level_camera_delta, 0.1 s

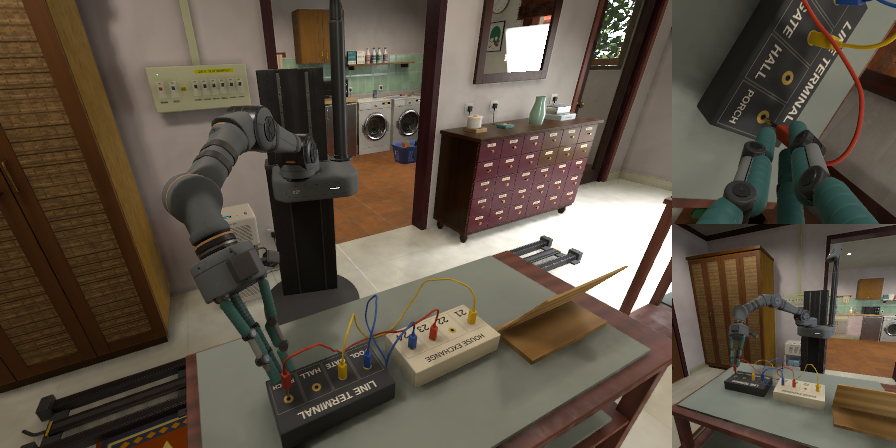R -105 414 344, 43 79 -43, 89 -32 32, 14. Base. Camera 521, -2 44 90, 100 4 0

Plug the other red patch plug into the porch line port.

R500507500500500500486 B500500500
